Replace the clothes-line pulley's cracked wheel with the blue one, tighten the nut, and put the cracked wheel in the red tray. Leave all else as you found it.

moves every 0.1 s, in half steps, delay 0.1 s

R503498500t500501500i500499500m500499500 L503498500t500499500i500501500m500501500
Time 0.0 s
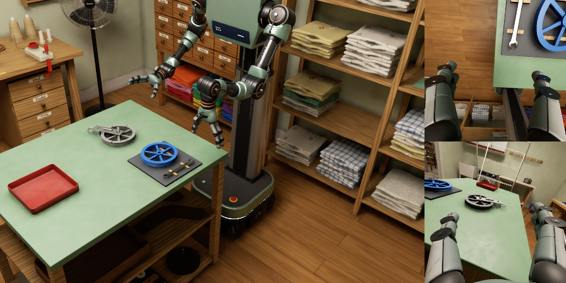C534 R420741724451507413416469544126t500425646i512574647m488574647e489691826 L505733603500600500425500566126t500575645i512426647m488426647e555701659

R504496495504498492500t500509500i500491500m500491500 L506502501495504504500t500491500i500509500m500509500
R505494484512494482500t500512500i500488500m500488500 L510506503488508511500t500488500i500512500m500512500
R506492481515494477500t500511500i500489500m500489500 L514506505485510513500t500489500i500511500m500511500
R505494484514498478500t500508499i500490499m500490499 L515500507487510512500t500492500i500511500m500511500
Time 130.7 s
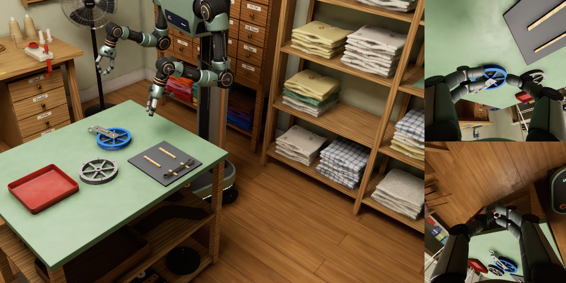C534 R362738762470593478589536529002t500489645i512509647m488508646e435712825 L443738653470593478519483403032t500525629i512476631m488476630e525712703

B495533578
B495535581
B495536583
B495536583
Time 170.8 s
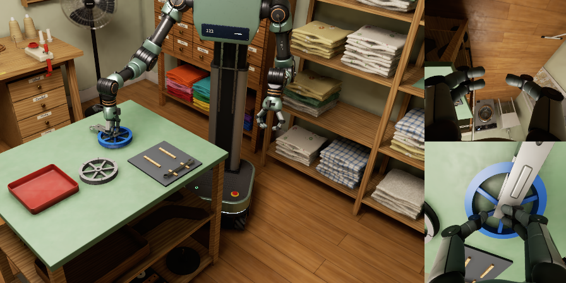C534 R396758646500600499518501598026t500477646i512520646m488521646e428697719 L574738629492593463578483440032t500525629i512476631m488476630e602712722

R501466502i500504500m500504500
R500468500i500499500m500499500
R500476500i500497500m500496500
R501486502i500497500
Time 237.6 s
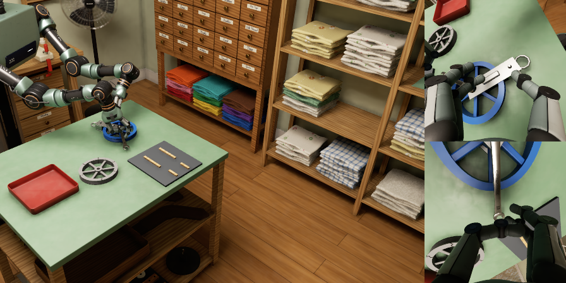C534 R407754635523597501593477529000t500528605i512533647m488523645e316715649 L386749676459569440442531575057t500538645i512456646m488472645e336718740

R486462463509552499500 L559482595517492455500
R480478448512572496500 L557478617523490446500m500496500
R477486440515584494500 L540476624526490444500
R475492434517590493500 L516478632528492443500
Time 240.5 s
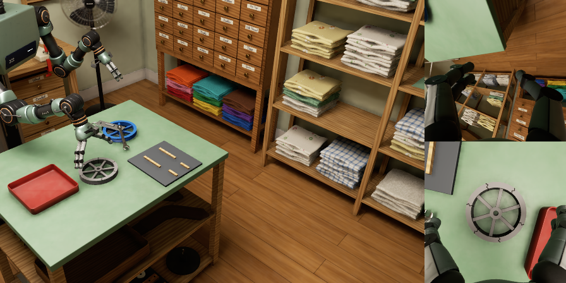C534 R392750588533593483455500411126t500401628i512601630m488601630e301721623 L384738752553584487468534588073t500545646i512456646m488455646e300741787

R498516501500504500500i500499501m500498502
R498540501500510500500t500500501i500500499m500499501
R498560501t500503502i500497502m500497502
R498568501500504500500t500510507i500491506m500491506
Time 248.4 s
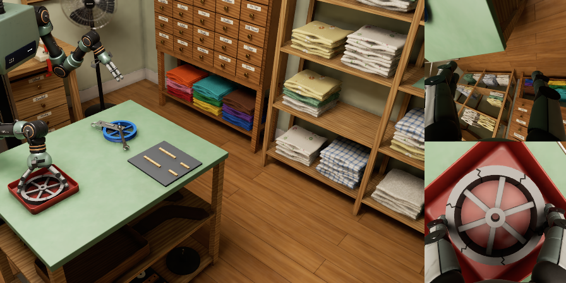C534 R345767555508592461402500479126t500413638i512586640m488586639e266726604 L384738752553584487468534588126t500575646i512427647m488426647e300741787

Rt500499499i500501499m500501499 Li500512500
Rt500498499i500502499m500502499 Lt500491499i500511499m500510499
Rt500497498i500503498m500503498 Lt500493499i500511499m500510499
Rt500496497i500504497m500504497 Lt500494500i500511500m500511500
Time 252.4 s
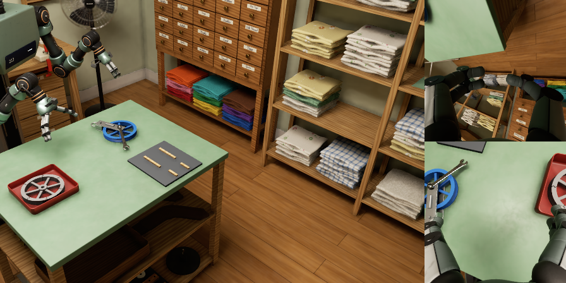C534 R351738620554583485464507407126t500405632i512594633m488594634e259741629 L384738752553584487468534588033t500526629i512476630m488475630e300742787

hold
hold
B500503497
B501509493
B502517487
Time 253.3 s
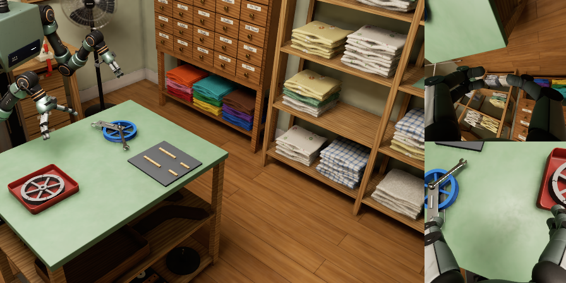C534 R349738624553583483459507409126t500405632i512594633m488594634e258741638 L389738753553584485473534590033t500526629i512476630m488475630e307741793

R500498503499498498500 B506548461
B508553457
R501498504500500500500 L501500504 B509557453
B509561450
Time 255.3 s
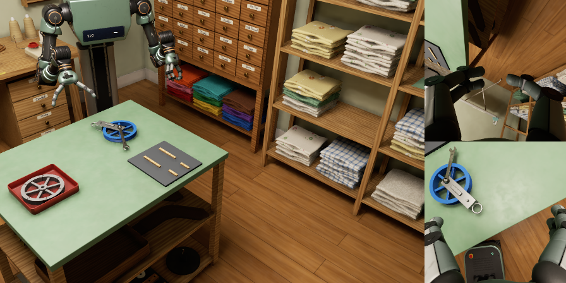C534 R347738680526583451407508464126t500405632i512594633m488594634e291741754 L466738745527584452543534583033t500526629i512476630m488475630e435741830

B506543464
B505537469
B504531474
B503525479
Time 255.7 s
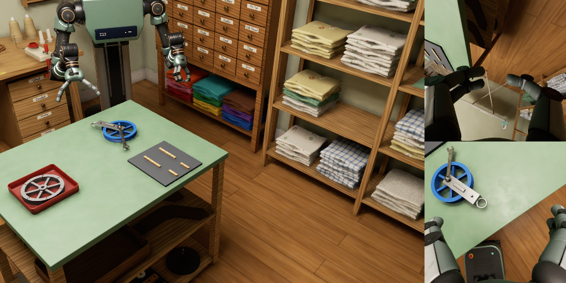C534 R350738688521583448404507474126t500405632i512594633m488594634e302741766 L475738739521584449552534578033t500526629i512476630m488475630e454741827

B502519485
B501511491
B500505495
B501504495
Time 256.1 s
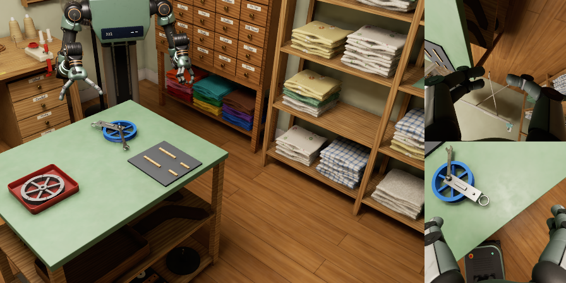C534 R352738691518583447403507478126t500405632i512594633m488594634e307741772 L479738736519584449556534576033t500526629i512476630m488475630e462741825

B502510488
B503518477
B505526467
B507534459
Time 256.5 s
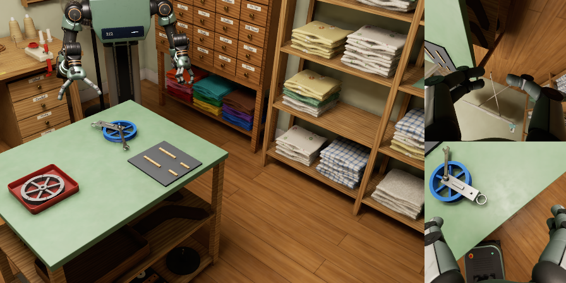C534 R349738692517583447402508482126t500405632i512594633m488594634e309741775 L479737733518584448559534574033t500526629i512476630m488475630e466741823

B509540451
B510546443
B512551435
B514555430
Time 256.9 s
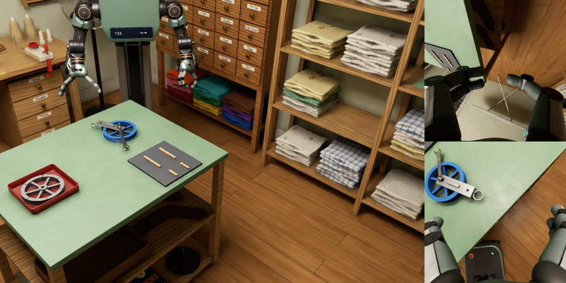C534 R348738699509583445400508495126t500405632i512594633m488594634e319741786 L482738721510584446568534565033t500526629i512476630m488475630e481741812

B515559424
B516563419
B516564418
B517566416
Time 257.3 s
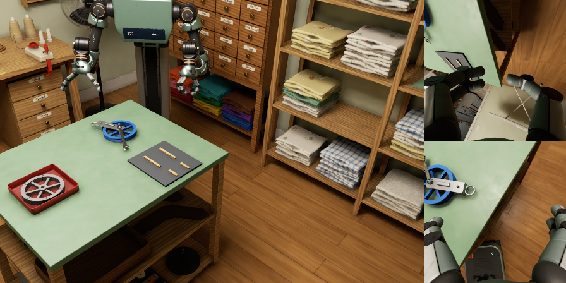C534 R346738709497583444402508517126t500405632i512594633m488594634e337741801 L482738702498584445580534549033t500526629i512476630m488475630e500741791

B518568413
B517566416
B517565416
B516563419
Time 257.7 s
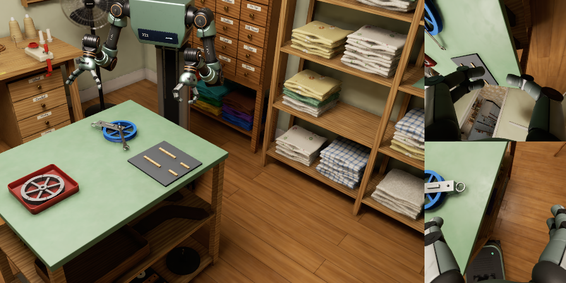C534 R347738721483583447409508540126t500405632i512594633m488594634e360741812 L477738681485584447590534528033t500526629i512476630m488475630e516741763

B516561422
B514557428
B512550435
B511546440
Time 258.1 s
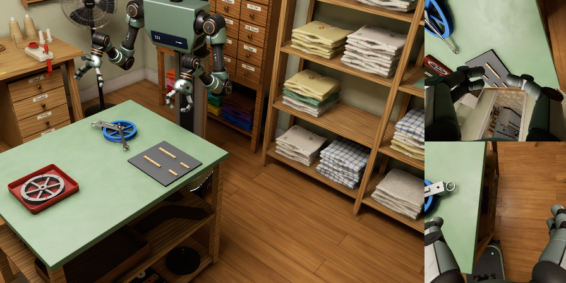C534 R351738731472583452420508560126t500405632i512594633m488594634e383741817 L468738663473584452594534507033t500526629i512476630m488475630e524741734

B509540449
B507534458
B505527466
B504520474
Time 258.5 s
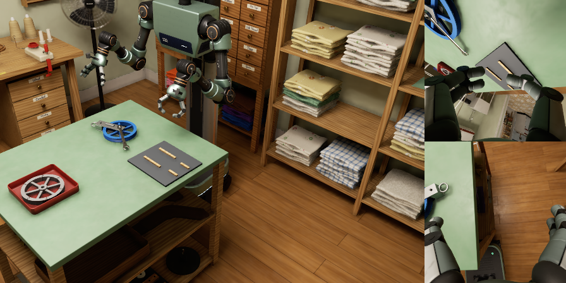C534 R354738737465583457430508571126t500405632i512594633m488594634e399741818 L460738652466584457594534493033t500526629i512476630m488475630e526741714

B503512484
hold
hold
hold
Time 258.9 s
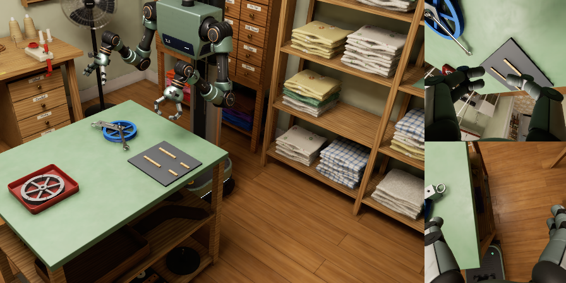C534 R355738739463583459434507575126t500405632i512594633m488594634e405741817 L456738649464584459593534488033t500526629i512476630m488475630e526741707

hold
hold
hold
hold
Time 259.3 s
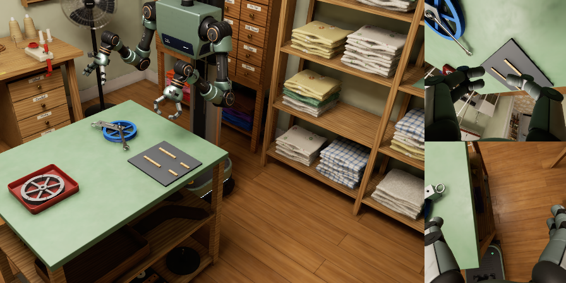C534 R355738740463583459434508575126t500405632i512594633m488594634e405741817 L456738650464584458593534488033t500526629i512476630m488475630e526741707

hold
L474504492509496499500
L444512481518492497500
L407520471529488496500
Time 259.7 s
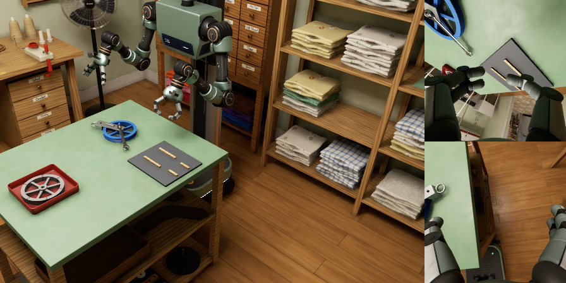C534 R355738740463583459434508575126t500405632i512594633m488594634e405741817 L455738649465584460593534489033t500526629i512476630m488475630e523742707

L388526468537486493500
L384528473540484491500
L390528481540482491500
L399530494539480489500
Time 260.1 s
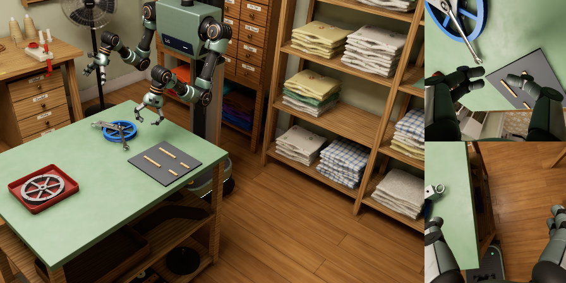C534 R354738739463583459434508575126t500405632i512594633m488594634e405741817 L433744643472594479595530506033t500526629i512476630m488475630e493736703

L410532506539480486500
L417534515540478483500
L434528518534480485500
L451524521528484487500
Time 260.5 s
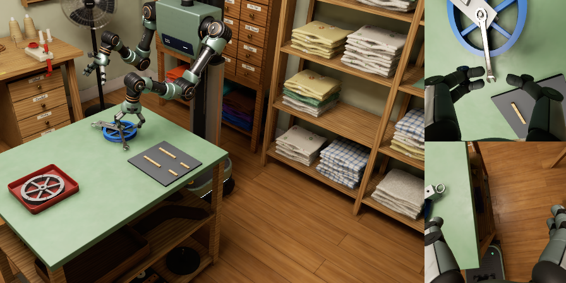C534 R355738740463583459434508575126t500405632i512594633m488594634e405741817 L414751643483599503595515527033t500526629i512476630m488475630e475723695

L475514516517490493500
L491504509
L501500502501500502500
hold
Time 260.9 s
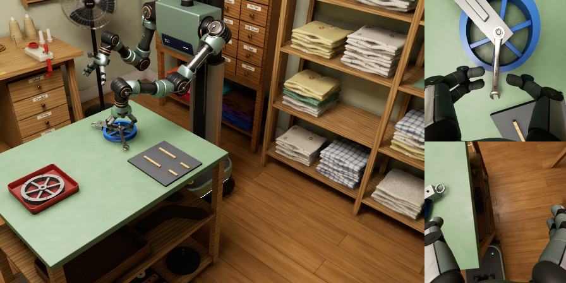C534 R355738740463583459434508575126t500405632i512594633m488594634e405741817 L407754647489598516593505536033t500526629i512476630m488475630e469715691

hold
hold
hold
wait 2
L506512491t500496500i500505500m500505500
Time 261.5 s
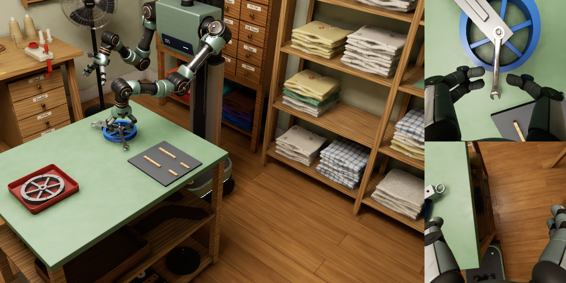C534 R355738740463583459434508575126t500405632i512594633m488594634e405741817 L407754647488598516593505535033t500526629i512476630m488475630e469716691

L510528480497500500500
L514536472494498499500t500496500
L514538472t500497500i500503500m500504500
L512538476496500501500t500497500
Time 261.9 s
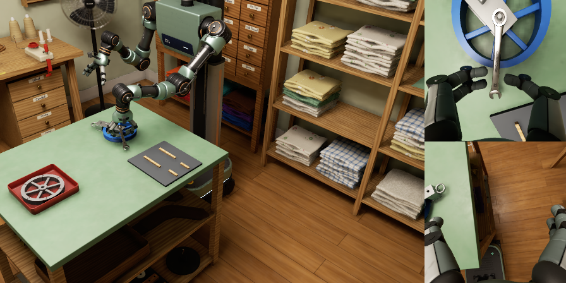C534 R355738739463583459434508575126t500405632i512594633m488594634e405741817 L408760642489598514593505536024t500522629i512481630m488480630e471716690

L507536483t500497500
L506528491t500498498i500503499m500502499
L503518498t500499500i500501500m500501500
Lt500498499i500502500m500502500
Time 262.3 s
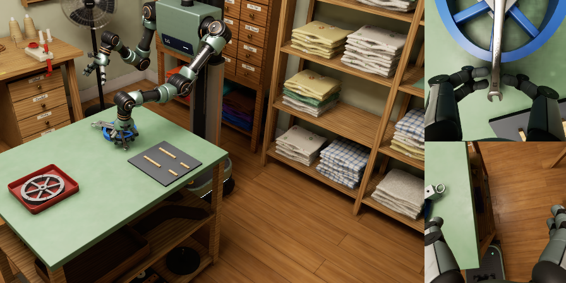C534 R355738739463583459434508575126t500405632i512594633m488594634e405741817 L410767639489599513593506536019t500519629i512483630m488483630e472716688

L501502502t500501501i500499501m500499501
Lt500500501m500499501
hold
Lt500496500i500504500m500504500
Lt500495500i500505500m500505500
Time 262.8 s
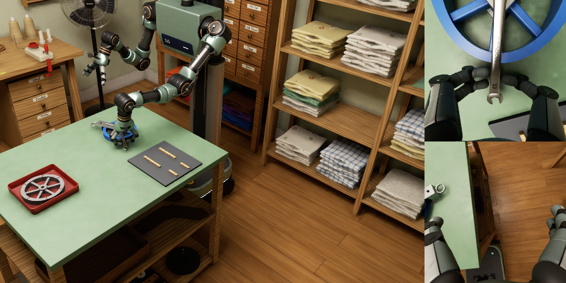C534 R355738740463583459434508575126t500405632i512594633m488594634e405741817 L410768639489599513593506536019t500519630i512483631m488482631e472716688

Lt500495500i500505500m500505500
Lt500496500i500505500m500505500
Lt500500499i500501499m500501499
Lt500498498i500502498m500503498
Lt500496496i500503497m500503497
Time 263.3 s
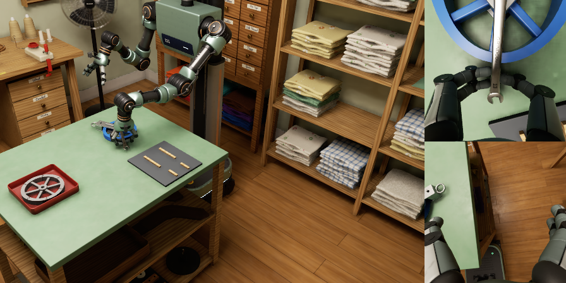C534 R355738740463583459434508575126t500405632i512594633m488594634e405741817 L409768639489599512593506536012t500515630i512487631m488486631e472716688

Lt500496497
Lt500496498i500504498m500504498
Li500504499
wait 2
Lt500493496i500507497m500507497
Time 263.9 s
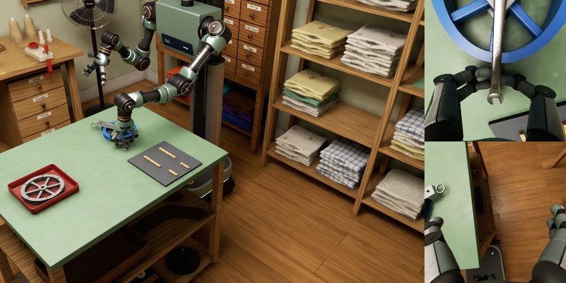C534 R355738739463583459434508575126t500405632i512594633m488594634e405741817 L409768639489599513593506536010t500515629i512487630m488487630e472716688

L503496500t500488493i500510494m500510495
L503494500t500487492i500511494m500511494
hold
L501494502t500488493
L502494503m500511495
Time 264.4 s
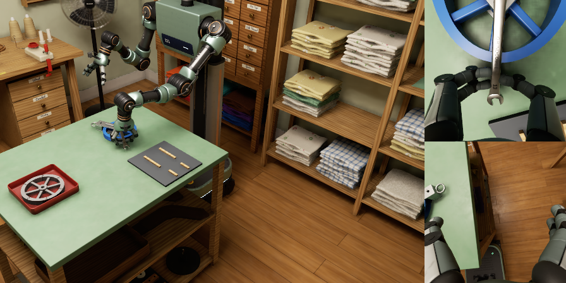C534 R355738740463583459434508575126t500405632i512594633m488594634e405741817 L410768639489599513593506536009t500514628i512488630m488487630e472716688

L501494502
L503496500
L501494502
L502494503
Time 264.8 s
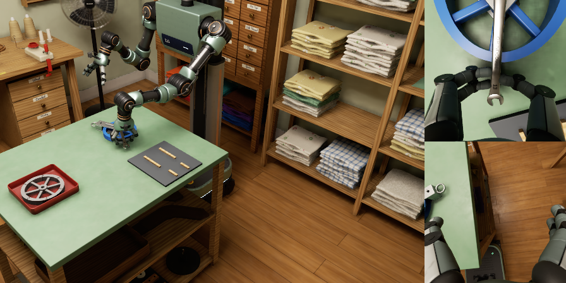C534 R355738739463583459434508575126t500405632i512594633m488594634e405741817 L410767639489599513593506536009t500514628i512488630m488488630e472716688

L501494502
L502494499
L500490500
L501488502
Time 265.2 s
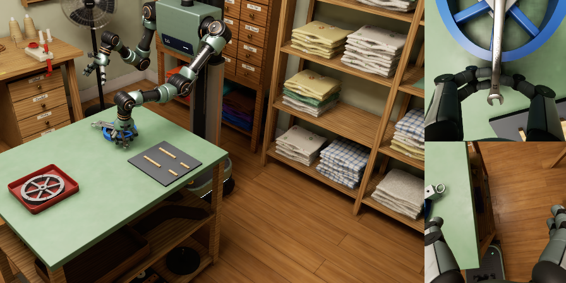C534 R355738739463583459434508575126t500405632i512594633m488594634e405741817 L410766639489599513593506536009t500514628i512488630m488488630e472716688

L502486503
L504486502
L503490500
L501494502
